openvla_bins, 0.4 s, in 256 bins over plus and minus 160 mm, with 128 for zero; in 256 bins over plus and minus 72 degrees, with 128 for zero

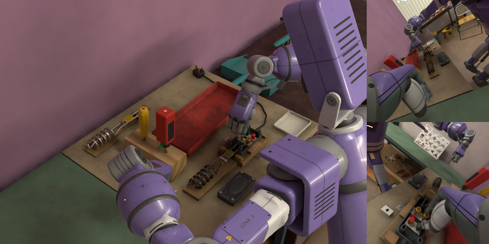R 186 37 1555, -2 77 64, -56 52 -64, 10, tips 15 29 124, 15 65 126, 6 44 74, -10 41 66. L -60 191 1241, -2 77 64, -49 55 -68, 0, tips 21 -44 80, 17 -46 124, 6 -44 75, -10 -40 66. Base. Camera 1926, 2 -77 -64

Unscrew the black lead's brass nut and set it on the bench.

129 128 129 126 179 170 28 128 128 128 128 128 128 128 128 128 128 128 128 128 128 128 128 128 128 0 128 128 128 128 128 128 128 128 128 128 128 128 128 128 128
